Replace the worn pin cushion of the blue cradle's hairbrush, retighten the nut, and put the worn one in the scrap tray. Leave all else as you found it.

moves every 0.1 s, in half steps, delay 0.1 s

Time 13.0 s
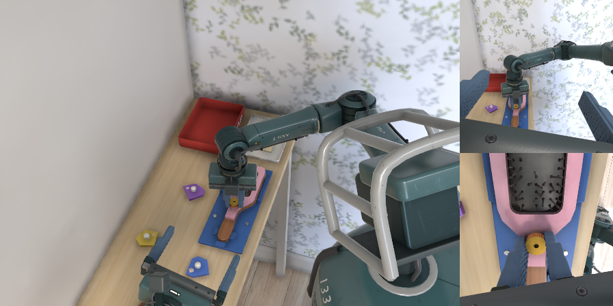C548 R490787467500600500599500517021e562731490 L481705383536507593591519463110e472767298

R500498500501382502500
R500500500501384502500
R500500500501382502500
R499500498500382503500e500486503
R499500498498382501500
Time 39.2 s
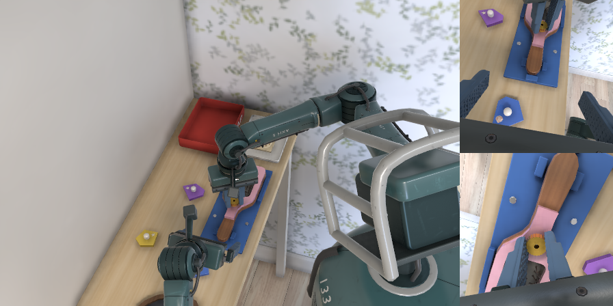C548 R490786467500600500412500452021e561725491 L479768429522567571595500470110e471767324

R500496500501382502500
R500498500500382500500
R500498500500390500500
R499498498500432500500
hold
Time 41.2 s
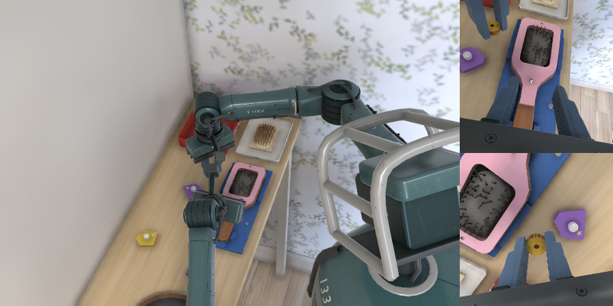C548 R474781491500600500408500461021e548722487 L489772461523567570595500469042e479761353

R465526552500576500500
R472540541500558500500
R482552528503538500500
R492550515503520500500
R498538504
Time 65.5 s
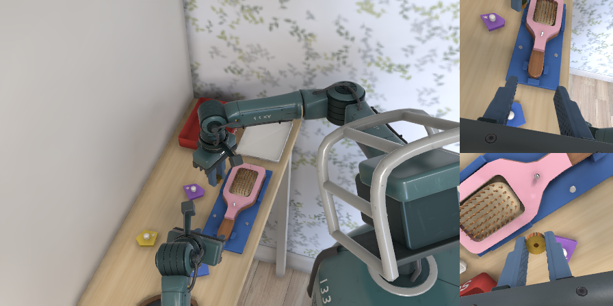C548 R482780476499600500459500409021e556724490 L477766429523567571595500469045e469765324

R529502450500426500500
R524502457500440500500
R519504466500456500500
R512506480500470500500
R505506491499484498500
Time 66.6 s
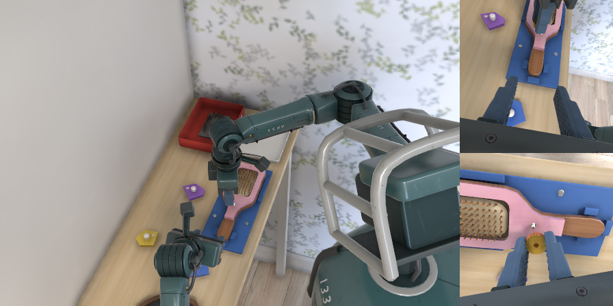C548 R487782467500600499504499400021e559724490 L477766429523567571595500469045e469765324

R508502501
R508504501
R508504501
R507504502
R504506502
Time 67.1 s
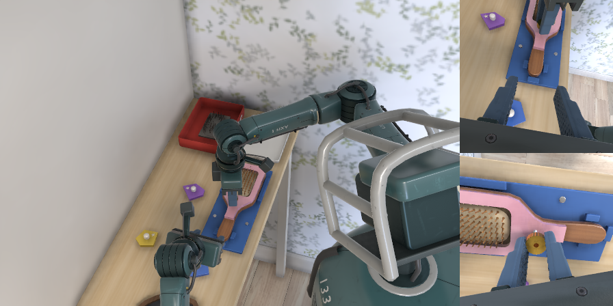C548 R490782467500600499504499400021e562724491 L477766429523567571595500469045e469765324

R500508500
R498508501
R500508500
R500508500
R500506500
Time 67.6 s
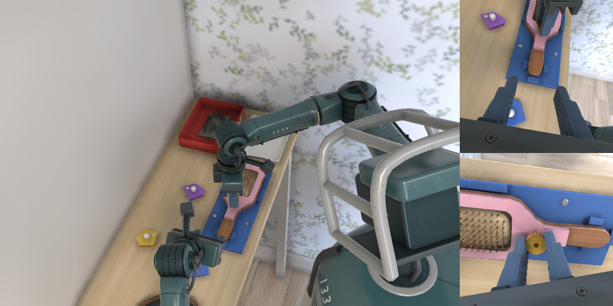C548 R490785467500600499504499400021e562725491 L477766429523567571595500469045e469765324

R500506500
R500508500
R500508500
R500506500
R500500500
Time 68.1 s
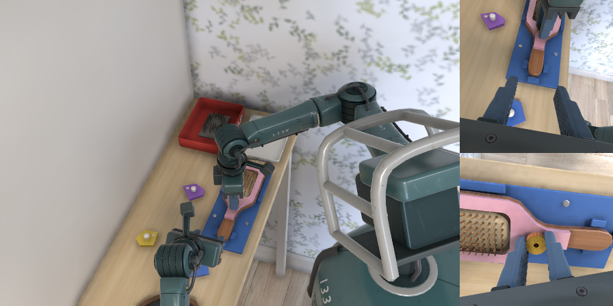C548 R490786467500600500504500400021e561726491 L478766429523567571595500469045e469765324

hold
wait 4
R500500500500522500500
R500500500500548500500
R500500500500578500500
R501500502499604498500
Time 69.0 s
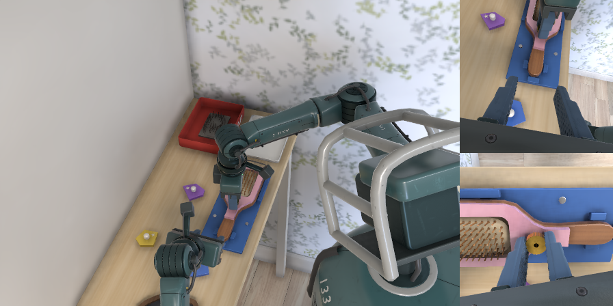C548 R490786467500600500479500402021e562726491 L477766429523567571595500469045e469765324

R501500502499616498500
R501500502499620498500
R502500499499618498500
R502502499499618498500
R500500500499618498500
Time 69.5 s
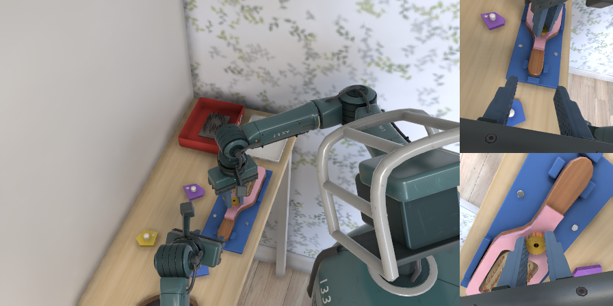C548 R490786467500600500403500474021e562728490 L477766429523567571595500469045e469765324

R501500502499618498500
R500502500499620498500e500500500
R502502499499618498500
R502502499499616498500
R502502499499618498500
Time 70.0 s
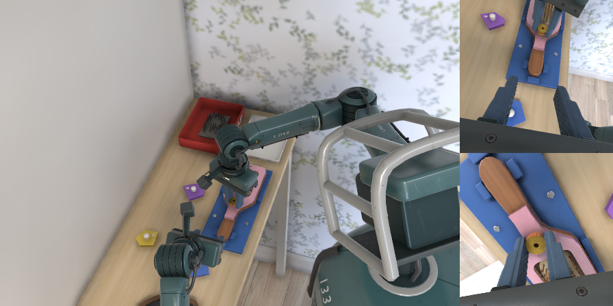C548 R490786467500600500435499576021e562730490 L478766429523567571595500469045e469765324

R500502500497618500500
R500502500497620500500
R500502500497618497500
R500502500497618497500
R500502500499618498500
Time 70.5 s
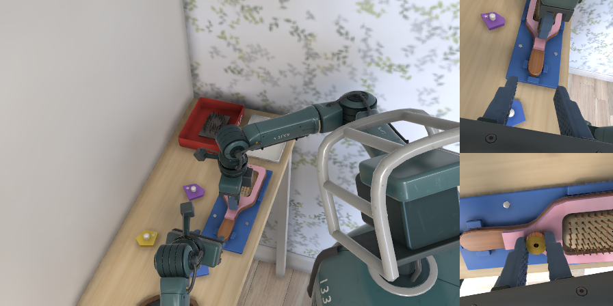C548 R490786467500600500540500592021e562732489 L478766429523567571595500469045e469765324

R500502500500618500500
R500502500499616498500e499504498
R500502500499618498500
R498502501499620498500
R498502501499618498500
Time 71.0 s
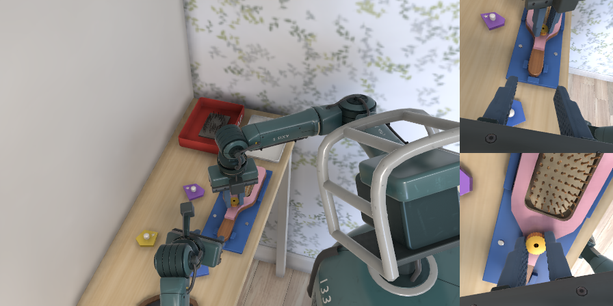C548 R490786467500600500600500504021e562734489 L478766429523567571595500469045e469765324

R500502500499618498500
R501502502499608498500
R501502502499568498500
hold
R500502500499504498500
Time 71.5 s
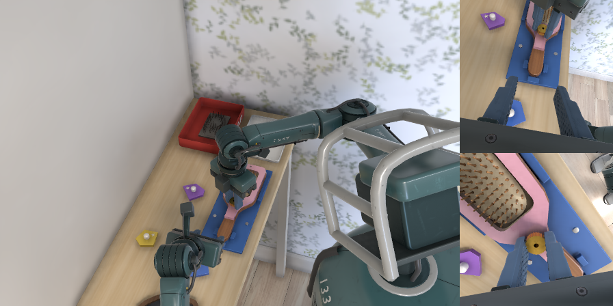C548 R490786467500600500568500427021e562736488 L477766429523567571595500469045e469765324

hold
hold
R501502502500478500511
R501502502500450500500
R498500501500418500500
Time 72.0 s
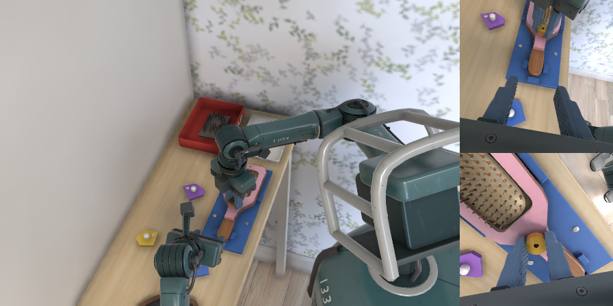C548 R490787467500600500576500435031e563736488 L478766429523567571595500469045e469765324

R499498498501396502500
R499500498501384502500e498484504
R500500500500382500500
R500498500500382500500
R500500500501382502500
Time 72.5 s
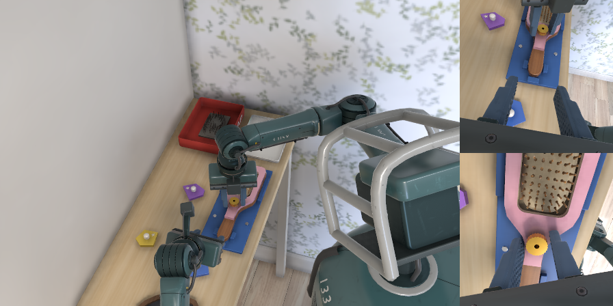C548 R490787467500600500595500530032e562733489 L477766429523567571595500469045e469765324

R500500500501382502500
R500500500501384502500
R500500500501382502500
R500500500500382500500
R500500500500384500500
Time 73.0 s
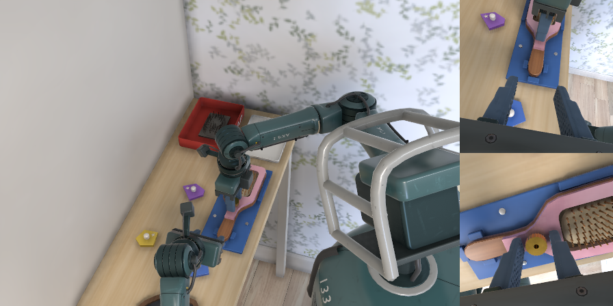C548 R490786467500600500514500599032e562731490 L478766429523567571595500469045e469765324

R500500500501384502500
R500500500501384502500
R500500500500382500500e497486503
R500500500500382500500
R500498500500382500500
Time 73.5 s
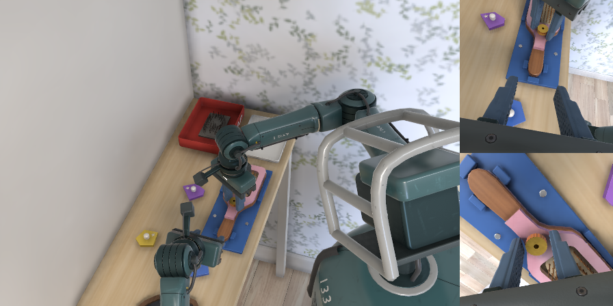C548 R490787467500600500417500556032e562729490 L477766429523567571595500469045e469765324

R500500500501382502500
R500500500501382502500
R500500500500382500500
R500500500500384500500
R500500500501384502500
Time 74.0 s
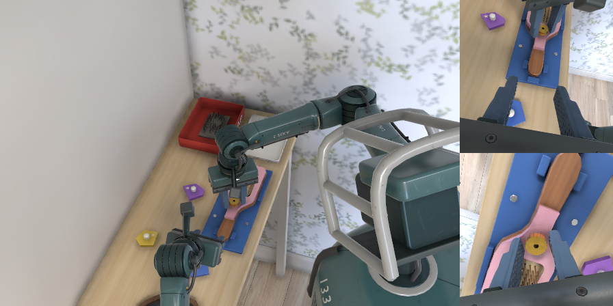C548 R490786467500600500414500450032e562728490 L477766429523567571595500469045e469765324

R500500500501382502500
R500500500500380500500
R500500500500390500500
R500500500501432502500
R500500500500476500500
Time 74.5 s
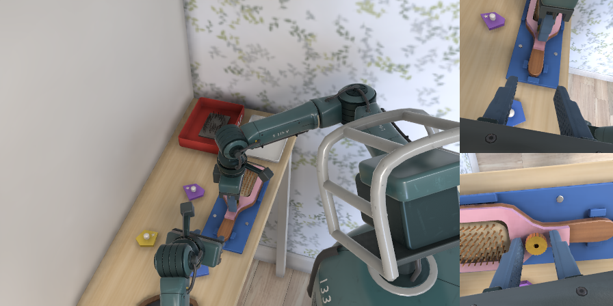C548 R490786467500600500500500400032e562727491 L477766429523567571595500469045e469765324

hold
hold
R500500500500524500468e501492502
R500500500500550500500
R501500502500578500500
